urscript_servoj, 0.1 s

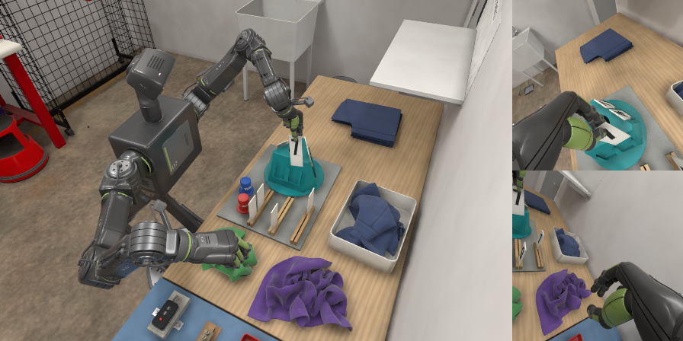R joints 85 63 -36 80 99 -90 -20, 506 -377 321, 20 16 -97, 74 62 26, 21, tips 15 29 124, 23 65 125, 6 65 125, -10 40 66, -22 40 59. L joints 140 28 -124 98 108 -96 145, 477 191 242, 18 -19 -97, -6 -98 18, 0, tips 15 -40 124, 24 -52 126, 7 -52 125, -10 -42 56, -22 -42 51. Torso joints 371. Base. Camera 749 -730 1020, -31 64 -70, 92 40 -4
servoj([1.4786, 1.0979, -0.6250, 1.3934, 1.7218, -1.5699, -0.3563]) # right
rq_move(201) # right
set_thumb([0.015, 0.029, 0.124]) # right
set_index([0.023, 0.065, 0.125]) # right
set_middle([0.006, 0.065, 0.125]) # right
set_ring([-0.010, 0.040, 0.066]) # right
set_little([-0.022, 0.040, 0.059]) # right
servoj([2.4440, 0.4863, -2.1671, 1.7165, 1.8878, -1.6700, 2.5349]) # left
rq_move(255) # left
set_thumb([0.015, -0.040, 0.124]) # left
set_index([0.024, -0.052, 0.126]) # left
set_middle([0.007, -0.052, 0.125]) # left
set_ring([-0.010, -0.042, 0.056]) # left
set_little([-0.022, -0.042, 0.051]) # left
set_torso([0.371])
set_base([0.000, 0.000, 0.0000])

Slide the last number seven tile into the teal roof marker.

rq_move(200) # right
set_middle([0.006, 0.066, 0.125]) # right
servoj([2.4334, 0.4915, -2.1706, 1.7201, 1.8839, -1.6654, 2.5305]) # left
set_thumb([0.023, -0.085, 0.095]) # left
set_index([0.017, -0.027, 0.112]) # left
set_middle([0.005, -0.032, 0.112]) # left
set_little([-0.021, -0.041, 0.052]) # left
set_base([0.000, 0.000, 0.0001])
